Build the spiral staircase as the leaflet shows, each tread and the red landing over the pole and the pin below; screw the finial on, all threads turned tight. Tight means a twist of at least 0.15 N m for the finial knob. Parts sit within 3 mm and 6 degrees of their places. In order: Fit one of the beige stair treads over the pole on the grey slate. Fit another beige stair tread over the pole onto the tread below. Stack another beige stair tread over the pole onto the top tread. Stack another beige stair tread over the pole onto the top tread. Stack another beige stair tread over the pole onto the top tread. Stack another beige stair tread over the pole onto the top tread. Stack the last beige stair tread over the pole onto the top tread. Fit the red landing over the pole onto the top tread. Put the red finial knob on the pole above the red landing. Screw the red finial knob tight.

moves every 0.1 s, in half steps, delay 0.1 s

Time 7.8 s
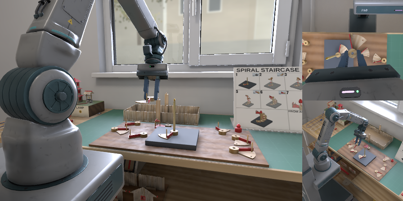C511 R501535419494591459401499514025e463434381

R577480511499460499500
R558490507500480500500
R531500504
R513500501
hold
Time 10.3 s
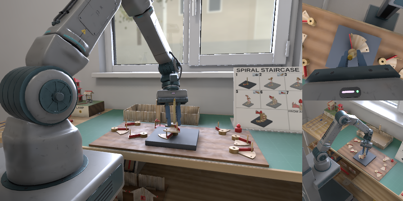C511 R520561417504591458401500489025e477446394

R500520497
R500514497
hold
R500504500
hold
R500500500
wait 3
R500500500500500500521
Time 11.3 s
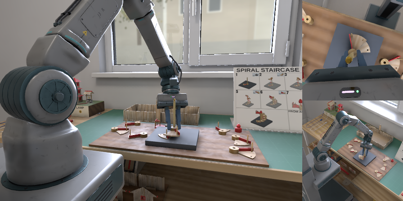C511 R520564417504591458401500489025e478447395

hold
hold
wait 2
R499486507
R496466516
R496438529
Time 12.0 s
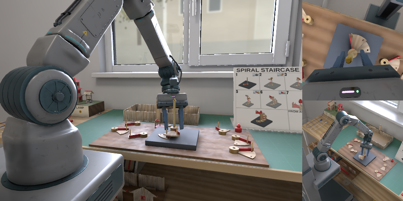C511 R520563417504590458401500489046e477447395

R495414538
R499400545
R505398545
R535426521
R570466491
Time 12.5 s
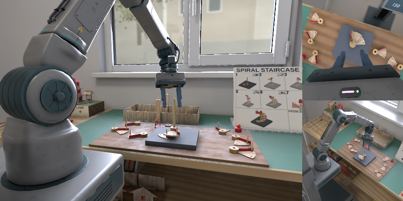C511 R519542427505591458401500489046e473442391

R596508463497496500500
R603534453499490499500
R600546456500484500500
R602550463501480499500
R605554471501478499500
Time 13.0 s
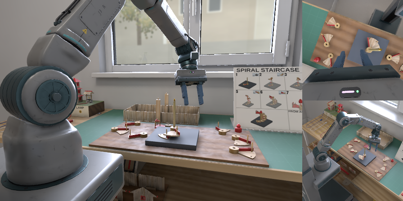C511 R541543420507590458402499483046e482447391

R604556475501476499500
R603558483500478500500
R599556487501480499500
R582548493501486499500
R561534496501492499500
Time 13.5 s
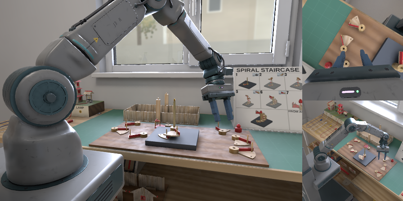C511 R567557415514591460406499465046e498459393

R533518500
hold
hold
hold
R500512500
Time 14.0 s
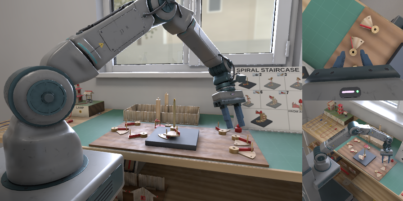C511 R575562414516591461408500461046e503465394

R499526499
R499538499
R499540499
R499534499
R500526500
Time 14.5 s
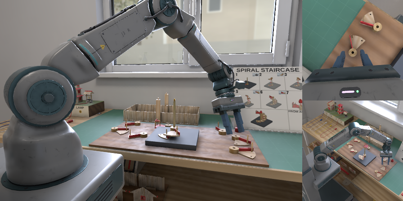C511 R575568414516591461408500461046e504468395

R500514500
hold
hold
R500500500500500500468
hold
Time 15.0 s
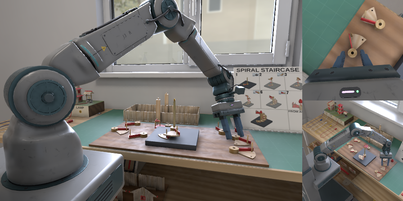C511 R575572414516591461408500461046e505469396

hold
hold
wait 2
R497480500
R490460502500498500500
R469434507500492500500
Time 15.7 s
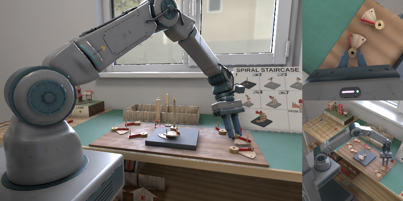C511 R575569414516591461408500461025e505469396

R447424511500486500500
R429416516500480500500
R420420516499478501500
R416422518499476501500
R413424518499476501500
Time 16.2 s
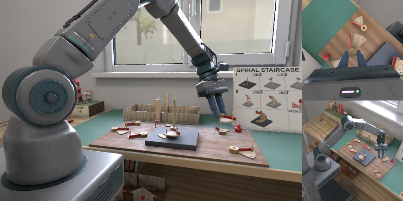C511 R559550417522591464415500448025e491452391

R412426520500476500500
R409434520500476500500
R406444520500478500500
R406456520499480501500
R420474516499488501500
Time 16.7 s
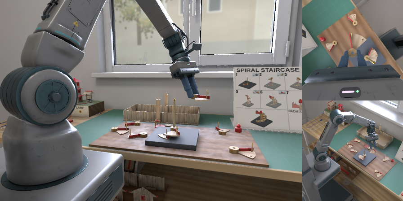C511 R536534422530591470428501431025e473437381

R443490513
R471500506500498500500
R489500503
hold
hold
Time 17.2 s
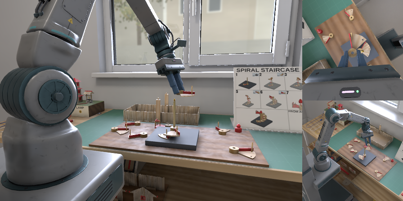C511 R525531424531591471431500428025e466434378

R492502490
R482504478
R472502469
R469504466
R479512475
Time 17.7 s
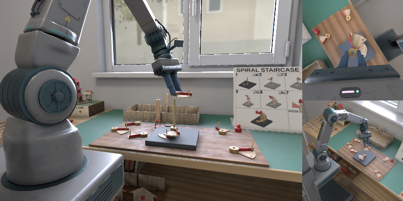C511 R521532419531591471431500428025e463432375

R491522489
R499528499
R501532501
R500544500
R500560500
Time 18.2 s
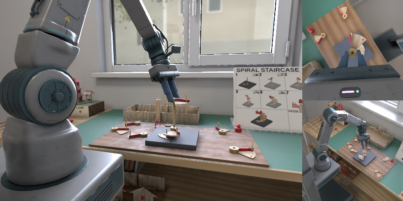C511 R520538417531591471431500428025e463432375

R500572500
R500574500
R500558500
R500540500
R500526500
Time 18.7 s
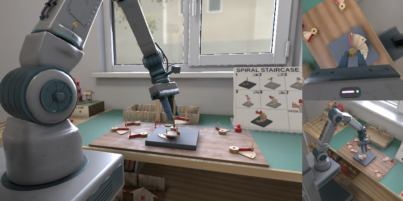C511 R520554417531591471431500428025e468437384

R500524500
R501524499
R501524499
R501516499
hold
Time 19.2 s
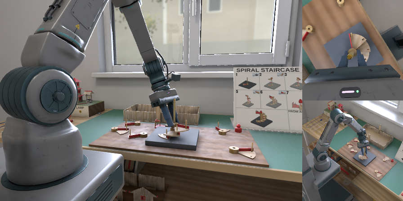C511 R520560417531591471431500428025e470439387

hold
R500500500
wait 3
R500500500500500500521
hold
hold
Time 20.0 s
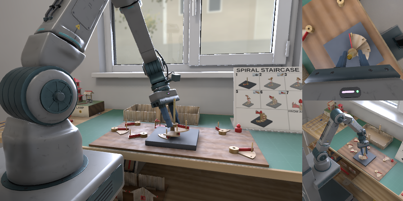C511 R520560417531591471431500428046e470440388

hold
R499494501
R490478508
R472470515
R443478527
R418494533500496500500
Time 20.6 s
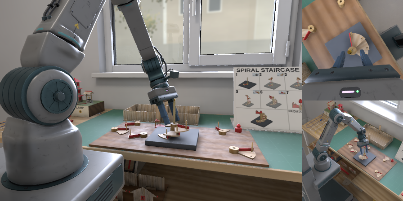C511 R517557418531591471431500428046e468438386

R405504538500486500500
R405510538500476500500
R410512537499468501500
R415510536499464501500
R417508535500462500500
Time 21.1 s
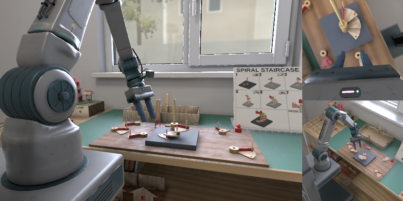C511 R495558427535591476443500418046e459437388

R418510536500462500500
R417510535500462500500
R419510535500462500500
R417508535501464501500
R422508535501470501500
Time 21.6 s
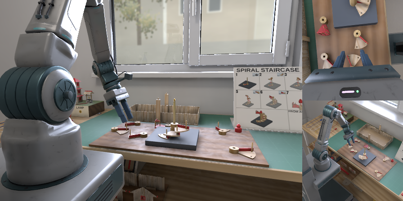C511 R474560436541590488473500404046e451437390

R438508527500482500500
R458506519500492500500
R481504509
R494500503
hold
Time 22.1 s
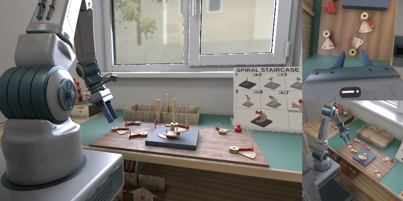C511 R460562442542590495488500401046e446438393

hold
R500514500
R503526500
R504538501
R503540500
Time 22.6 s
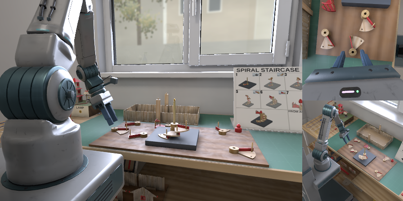C511 R460565442542591495488500401046e446439395

R500536500
R500526500
R500514500
R500506500
hold
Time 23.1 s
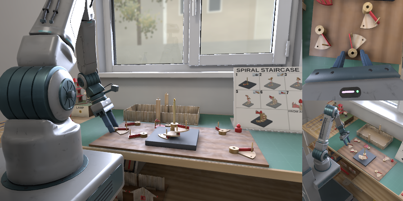C511 R461572442542591495488500401046e446443401

R500500500500500500468
hold
hold
hold
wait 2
R501484499
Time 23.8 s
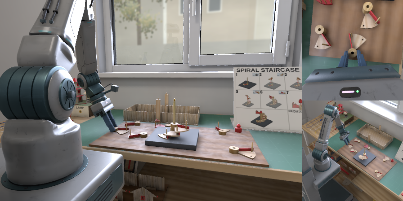C511 R460572442542591495488500401025e446443401

R501464499
R508434497
R520416493
R536408490500498500500
R552410485
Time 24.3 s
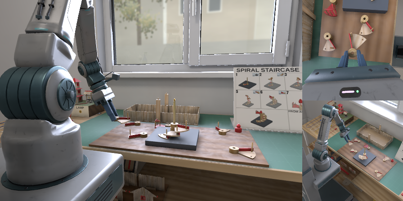C511 R463558442542591495488500401025e447437392

R567420480499498499500
R577428478500498500500
R585440475500496500500
R589446473
R592452473499498499500
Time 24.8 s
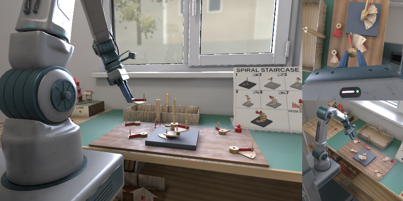C511 R482539436542591496491500400025e450429373

R595454473499498499500
R596458472500498500500
R596462472500498500500
R595478473
R591496475501498499500
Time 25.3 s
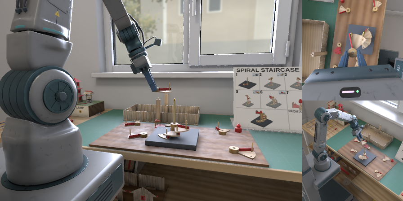C511 R506529429542591497492500400025e452427364

R571512481
R546518485
R522514493499500499500
hold
hold
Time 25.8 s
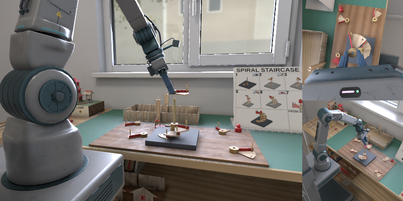C511 R519531426542591497493500400025e457428366

hold
hold
R501502487
R502504472
R502504456
R502504453
